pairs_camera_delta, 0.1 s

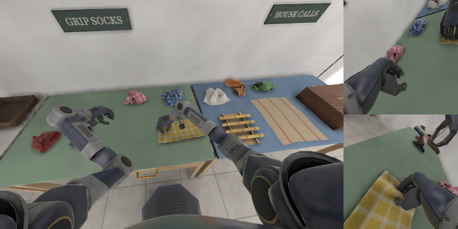R -48 109 771, -2 61 79, -99 11 -11, 19, tips 15 29 124, 21 62 126, 4 63 126, -13 62 122, -28 65 109. L -364 34 668, 3 55 84, -36 79 -50, 21, tips 15 -29 124, 21 -65 125, 4 -65 125, -13 -65 122, -27 -67 109. Base. Camera 1492, 0 -61 -79

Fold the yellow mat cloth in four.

R: position x=+4 y=+2 z=+2 rotation rx=-0.2 ry=-0.1 rz=+0.0 grip=-9 thumb thumb_x=+0 thumb_y=+4 thumb_z=+0 index index_x=+0 index_y=-6 index_z=+0 middle middle_x=+0 middle_y=-6 middle_z=+0 ring ring_x=+0 ring_y=-5 ring_z=+0 little little_x=+0 little_y=-6 little_z=+0 | L: position x=+0 y=+0 z=+0 grip=+1 thumb thumb_x=+0 thumb_y=+0 thumb_z=+0 index index_x=+0 index_y=+0 index_z=+0 middle middle_x=+0 middle_y=+0 middle_z=+1 ring ring_x=+0 ring_y=+0 ring_z=+0 little little_x=+0 little_y=+0 little_z=+0 | base forward=+0 left=+0 turn_left=+0.0
